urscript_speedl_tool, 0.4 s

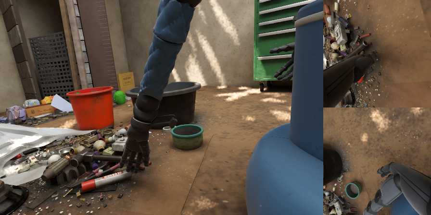R 455 54 763, -91 41 4, 40 88 27, 96, tips 17 -13 122, 29 106 123, 6 107 125, -18 107 121. L -121 312 496, -30 71 -64, 28 -58 -77, 26, tips 58 -103 74, 33 -140 100, 6 -153 102, -22 -144 97. Camera 398, -2 24 97, 99 10 0

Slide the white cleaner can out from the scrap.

speedl(in_tool([0.000, 0.000, 0.000, 0.00, 0.00, 0.00]), a=5) # right
rq_move(0) # right
set_thumb([0.000, 0.000, 0.000]) # right
set_index([0.000, 0.000, 0.000]) # right
set_middle([0.000, 0.000, 0.000]) # right
set_ring([0.000, 0.000, 0.000]) # right
speedl(in_tool([0.010, 0.013, 0.007, -0.01, 0.00, 0.00]), a=5) # left
rq_move(186) # left
set_thumb([0.000, 0.000, 0.000]) # left
set_index([0.000, 0.000, 0.000]) # left
set_middle([0.000, 0.000, 0.000]) # left
set_ring([0.000, 0.000, 0.000]) # left
